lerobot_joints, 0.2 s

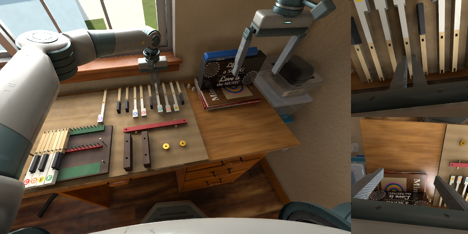R joints 109 55 -88 112 -73 102 -121, 527 -310 281, 0 0 -100, 0 100 0, 128. L joints 91 10 -105 62 -82 78 -123, 737 46 46, 0 0 -100, -10 99 0, 12. Torso joints 647. Base. Camera 131 -8 575, 60 -5 -80, -8 -100 0
{"right_j1.pos": 109.1, "right_j2.pos": 55.2, "right_j3.pos": -88.0, "right_j4.pos": 112.1, "right_j5.pos": -73.1, "right_j6.pos": 102.1, "right_j7.pos": -121.1, "right_grip.pos": 100, "left_j1.pos": 91.4, "left_j2.pos": 9.8, "left_j3.pos": -104.9, "left_j4.pos": 61.5, "left_j5.pos": -82.0, "left_j6.pos": 77.7, "left_j7.pos": -123.2, "left_grip.pos": 9, "t1.pos": 647.4, "forward.pos": 0.0, "left.pos": 0.0, "turn_left.pos": 0.0}

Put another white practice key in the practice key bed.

{"right_j1.pos": 109.1, "right_j2.pos": 55.2, "right_j3.pos": -88.0, "right_j4.pos": 112.2, "right_j5.pos": -73.0, "right_j6.pos": 102.1, "right_j7.pos": -121.0, "right_grip.pos": 100, "left_j1.pos": 95.3, "left_j2.pos": 13.4, "left_j3.pos": -103.8, "left_j4.pos": 67.8, "left_j5.pos": -80.6, "left_j6.pos": 80.3, "left_j7.pos": -121.0, "left_grip.pos": 6, "t1.pos": 647.5, "forward.pos": 0.0, "left.pos": 0.0, "turn_left.pos": 0.0}
